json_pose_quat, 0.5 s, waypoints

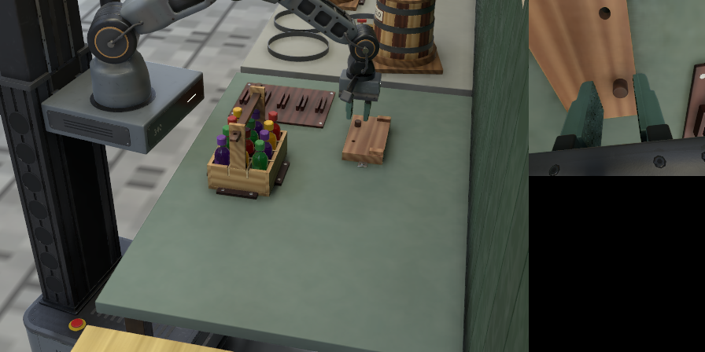R 585 239 71, 0 0 -100, -99 -16 0, 31. Base. Camera 1018 -1358 993, -33 76 -56, 92 39 -1
{"arm": {"position": [0.585, 0.239, 0.071], "rotation": [0.001, -0.762, 0.648, -0.001], "gripper": 0.031}, "base": [0.000, 0.000, 0.000]}

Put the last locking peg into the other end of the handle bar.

{"arm": {"position": [0.583, 0.245, 0.036], "rotation": [0.002, -0.760, 0.650, 0.000], "gripper": 0.009}}
